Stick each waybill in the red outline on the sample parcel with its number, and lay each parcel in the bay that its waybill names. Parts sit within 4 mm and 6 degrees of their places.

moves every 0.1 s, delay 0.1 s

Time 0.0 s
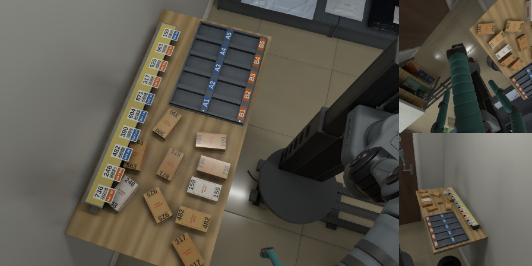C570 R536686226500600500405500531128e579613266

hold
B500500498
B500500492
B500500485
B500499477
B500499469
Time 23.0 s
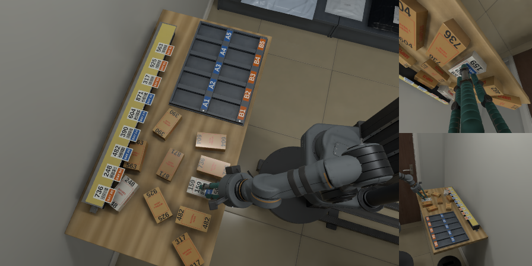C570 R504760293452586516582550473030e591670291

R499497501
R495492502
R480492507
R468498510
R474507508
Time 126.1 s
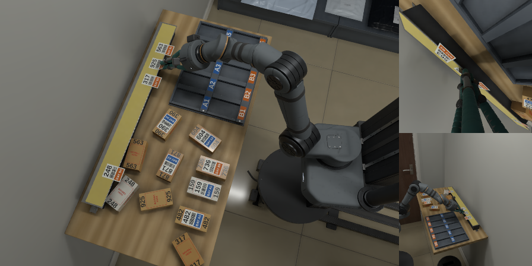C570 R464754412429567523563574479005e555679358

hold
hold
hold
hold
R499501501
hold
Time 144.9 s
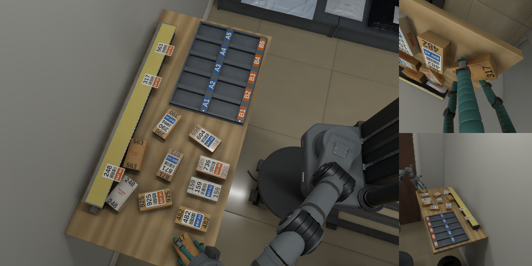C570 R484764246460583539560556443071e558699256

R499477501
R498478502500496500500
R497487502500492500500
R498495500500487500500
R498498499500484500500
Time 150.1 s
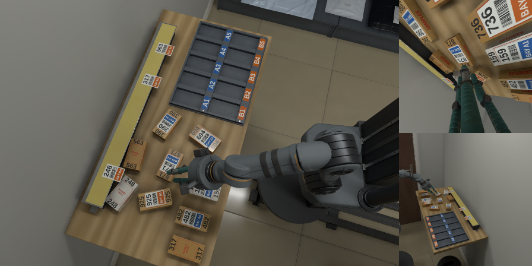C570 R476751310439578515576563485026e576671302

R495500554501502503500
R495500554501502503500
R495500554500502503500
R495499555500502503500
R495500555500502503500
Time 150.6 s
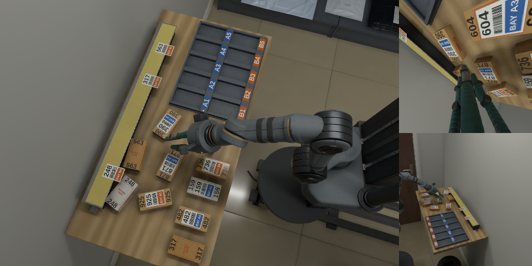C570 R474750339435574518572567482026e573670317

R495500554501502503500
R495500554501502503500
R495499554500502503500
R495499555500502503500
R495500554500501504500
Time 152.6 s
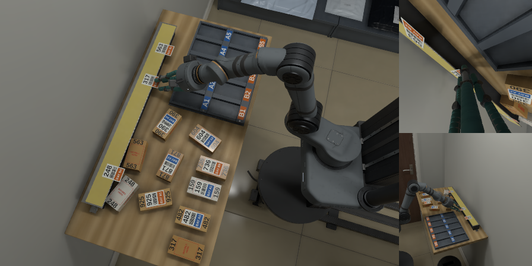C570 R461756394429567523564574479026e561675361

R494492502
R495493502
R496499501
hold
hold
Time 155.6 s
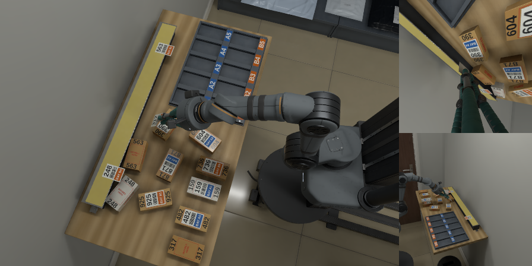C570 R467742344436574520571567477005e570670320

R509502447499501497500
R510502447499501497500
R510502447499500497500
R509502448499500497500
R509502447499500497500
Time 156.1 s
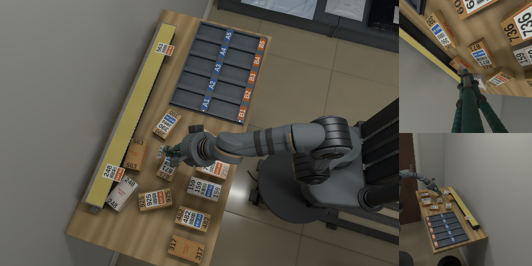C570 R472743316440578519574563475004e573671306

R510502447499499496500
R510502447499499497500
R509502447499500497500
R509502447499500497500
R509502446499500497500
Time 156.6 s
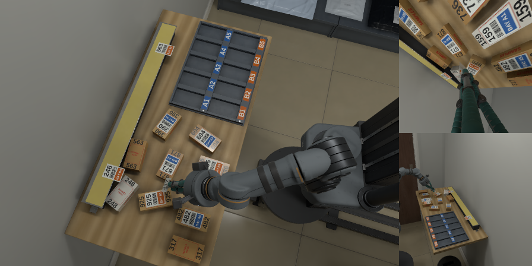C570 R477744288445582518578558475004e572673293

R509502447498500497500
R510502447498499497500
R510502447499499497500
R509502448499500497500
R509504449499500498500
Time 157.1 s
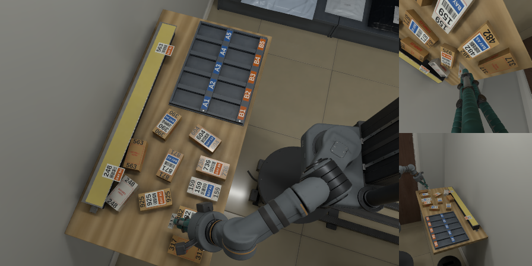C570 R482745259450585517581552473004e568678279

R509506454499499498500
R509511470
R509516486499500499500
R509516495
R509512497
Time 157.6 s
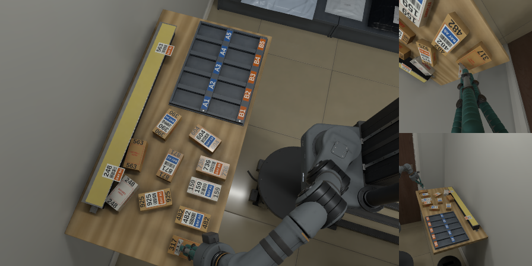C570 R487751245452586516582550473004e567682271

R507507498
hold
hold
hold
hold
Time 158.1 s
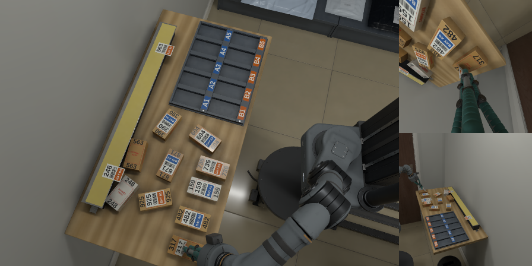C570 R489753245452587516582550473004e569681271

hold
R501503500500500499500
R503506500499500497500
R503508499499500496500
R502508499499499496500
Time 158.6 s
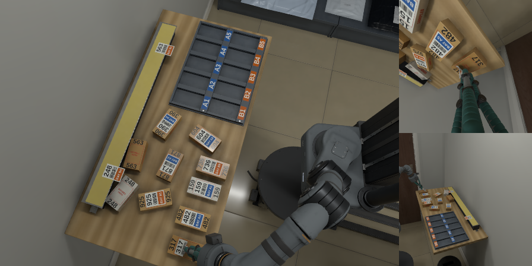C570 R489755244455588515584547472004e567682271

R502508499499499496500
R503507500498500496500
R502507500
R501508500500500498500
R501509499503500498500
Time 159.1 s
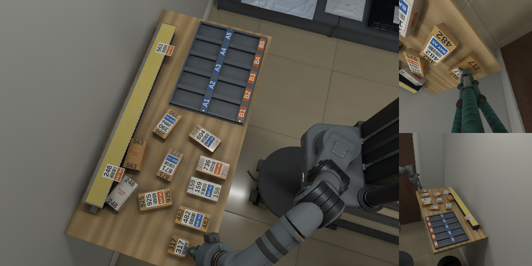C570 R491759244460591513587542472004e565683271

R500509499505500499500
R500506499
R500504499501500499500
hold
hold
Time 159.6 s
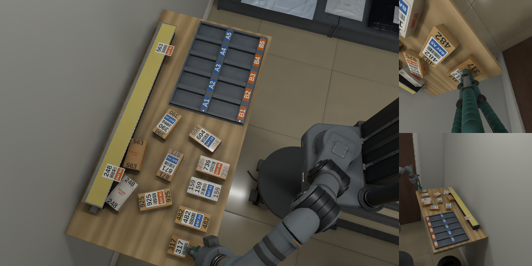C570 R490761244461591517587542474004e564685269

R501504500500500500512
hold
R500502500
hold
hold
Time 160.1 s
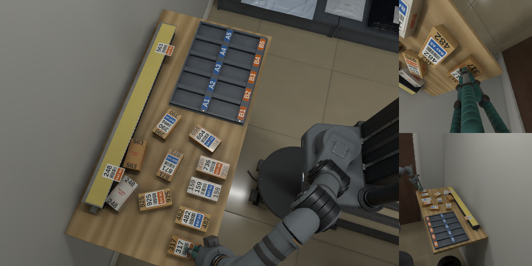C570 R491761244461591517587542474017e564684269

R500503501495500501500
R500502501490500502500
R501502502492500502500
hold
R500503499
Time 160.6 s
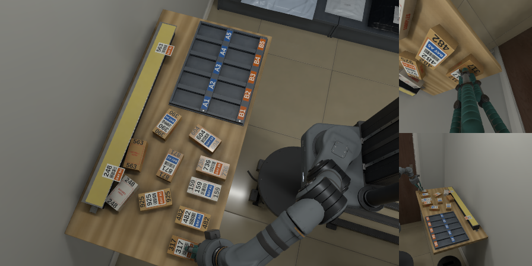C570 R491761245458591508586542470017e567681273

hold
R500503499500501499512
hold
R500503499500500500500
hold
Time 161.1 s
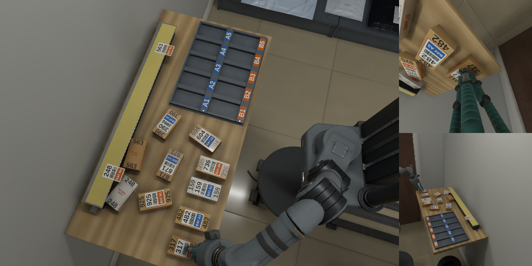C570 R491761244459591509586542470028e567681273

hold
hold
R502499500503500499500
R504495499505500498500
R508493496505500501500
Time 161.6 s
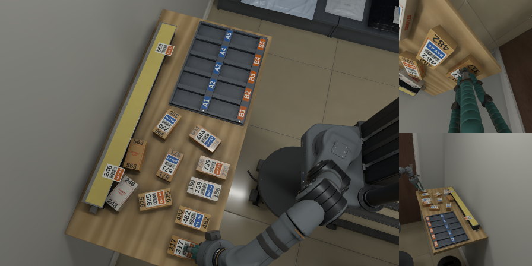C570 R492760244460591512586542471029e567682272

R511493496503500504500
R509495497
hold
R499500501500500500500
hold
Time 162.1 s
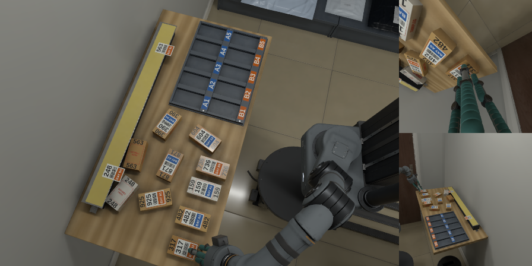C570 R494758243457589514585545472030e570681271

hold
hold
hold
R490500502501500503500
R482500505502499505500
R484505504
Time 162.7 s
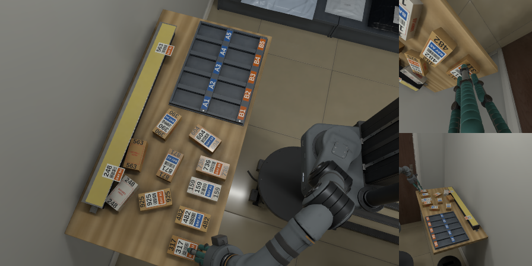C570 R492758244454588515583548473030e569681270

R492509502
R498507500500500501500
R500502500
R499497501
R495493502
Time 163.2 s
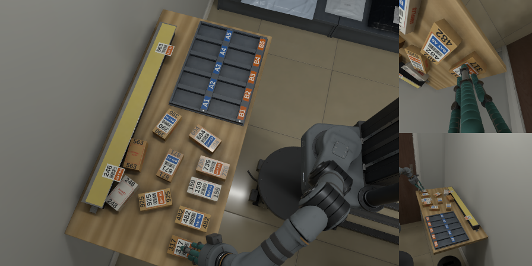C570 R489760244452586515582550474030e568682270

R481493506
R468498509
R474506508
R489510503
R500506500
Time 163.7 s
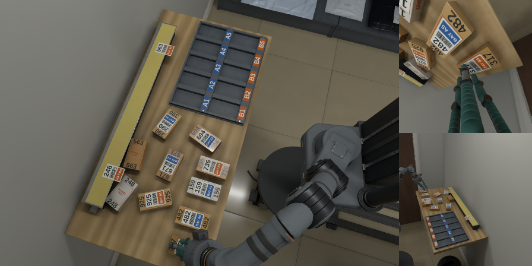C570 R478760248453587515583550474030e560685271

hold
hold
R498491506500499500486
R494480515500499501500
R487481530501497504500
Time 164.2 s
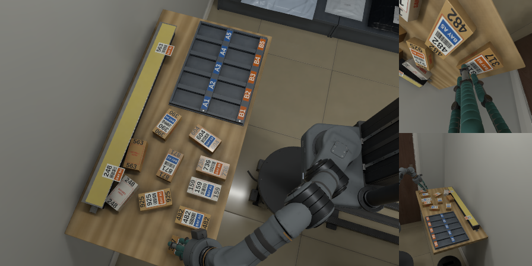C570 R478758249452586515583551475028e561683273

R482491543501495505500
R480497549501494505500
R479498550501494505500
R480499549501494506500
R480499549502494506500
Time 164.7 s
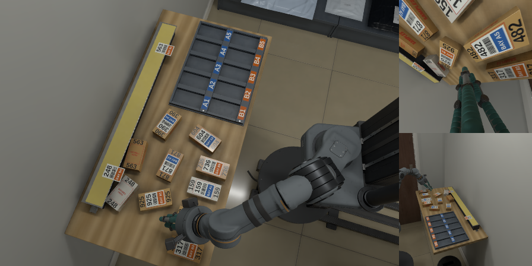C570 R468753273443581511580558484015e563677289

R480499549501495506500
R479498550501495506500
R479499550501494505500
R479499549501494505500
R479499549500494506500
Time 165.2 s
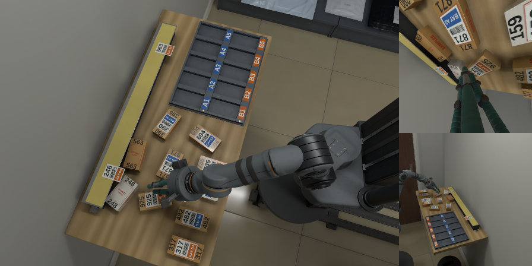C570 R457753299434575506574567493015e560675304

R479498548500494506500
R478500546500495505500
R476503541500495505500
R478506527
R481506514499498502500
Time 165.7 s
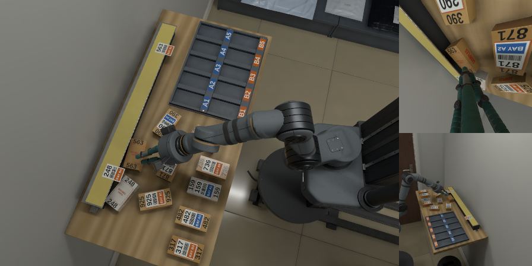C570 R446753324426568501568574500015e551675325

R489504503
R496501501
hold
hold
hold
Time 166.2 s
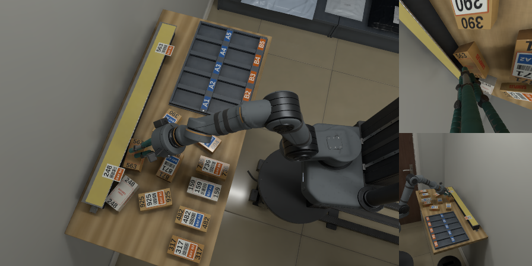C570 R442755326426567499567574500015e548677328

hold
R494504500
R489507500
R491509500
R499508500
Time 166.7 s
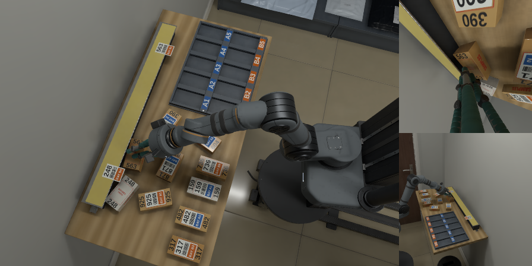C570 R439757326426567499567574500015e545678328

R510505500
R518502500
R522502500
R522502500
R521502500
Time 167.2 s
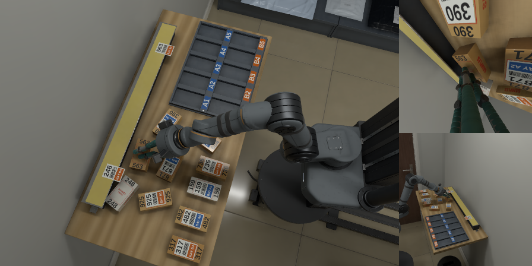C570 R447758325425566499566575500015e551675327

R519502500
R512498500
R505494500
R501487500
R500483500
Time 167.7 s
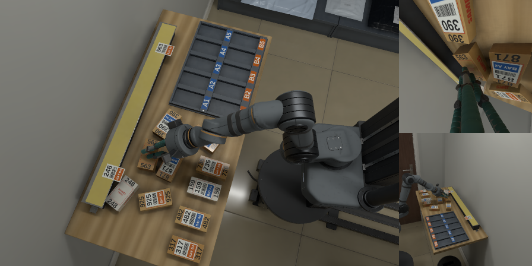C570 R452755325426567499567574500015e557673327

R500487500
R500495500
hold
hold
hold
R498500501500505501540
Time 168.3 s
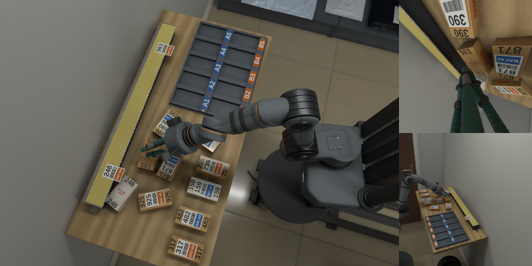C570 R452752326426567499567574500015e558673328

R498500502500510501540
R500499501501512501540
R501498504501512501540
R501498506501513501540
R500499506501513501540e503516469
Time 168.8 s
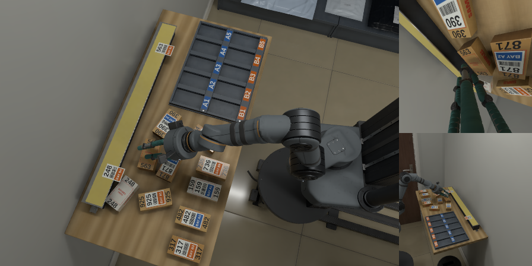C570 R451752327426566512565575489041e558676310

R501499506501515501540
R501498509501518501540
R501498507501520501540
R500498506501520502533
R500499507502519502500
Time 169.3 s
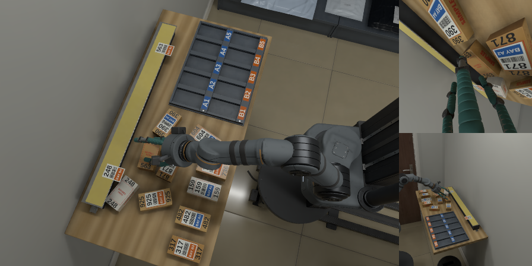C570 R452751329431565533558576471085e558686298

R500499507502519502500
R500499505502519502500
R500501504502518501500
R500501505501518501500
R500501506501518501500
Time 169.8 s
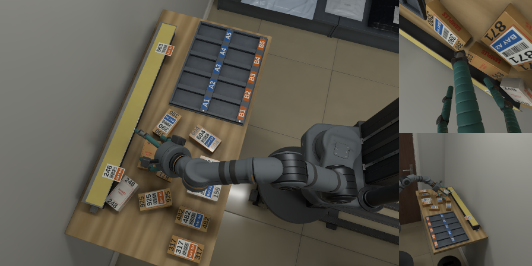C570 R452751332445562556544578456105e549695292

R500501505502518501500
R501502504502518501500
R501502505501518501500
R501502506501518501500
R500503506502518500500
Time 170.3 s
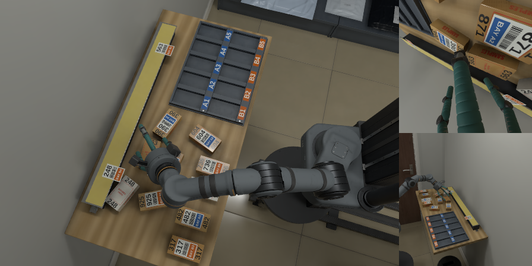C570 R452752335466560572525580445105e534706290

R501504504502517500500
R501503503501511500500
hold
hold
hold
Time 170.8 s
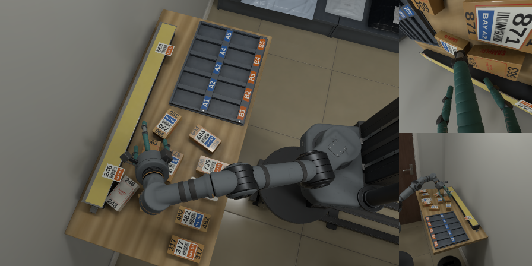C570 R452753337481559579514581443105e524713291

R500501500
hold
hold
hold
R500509500
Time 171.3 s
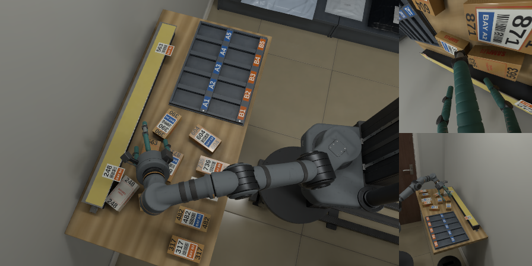C570 R453753337481559579514581443105e524713291

R500517501
R500521501
R500518501
R500511500
hold
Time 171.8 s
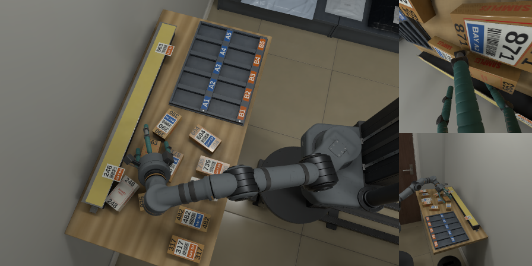C570 R453761337481559579514581443105e525716290

hold
hold
R500500500500500500460
R500500500500500500460
R500500500500500500460
R500500501
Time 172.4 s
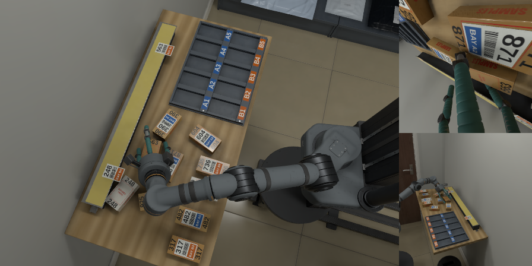C570 R453761337481559578514581443091e525716290

hold
hold
hold
hold
hold
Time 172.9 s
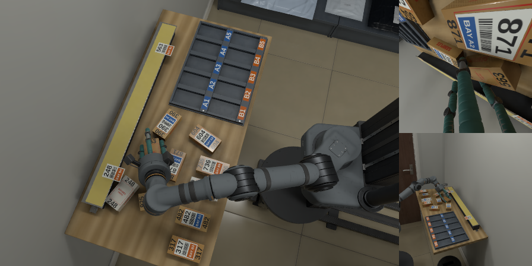C570 R453761337481559579514581443068e525716290

hold
hold
R500500500500500500505
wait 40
Re501504499
Re501509498
Re501514497
Re500517497
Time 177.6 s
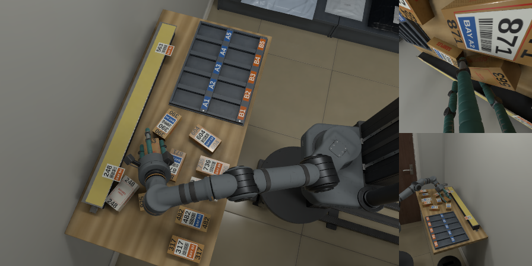C570 R453761337481559579514581443068e525719289

Re500515498
R499491500
R498480498
R497479496500495500500
R496487496500488500500e520495494
